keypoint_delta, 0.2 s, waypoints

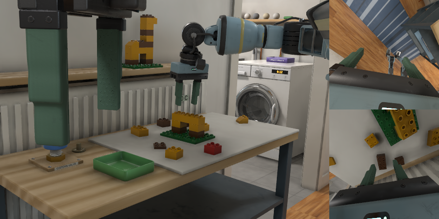R 74 211 1186, -6 99 9, -87 -1 -50, 48. L -61 62 299, 0 100 0, 16 0 99, 110. Base. Camera 1103, 1 20 98, 100 -3 0

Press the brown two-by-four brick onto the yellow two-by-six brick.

R499523523504500497498499508 L500500500 B500500500
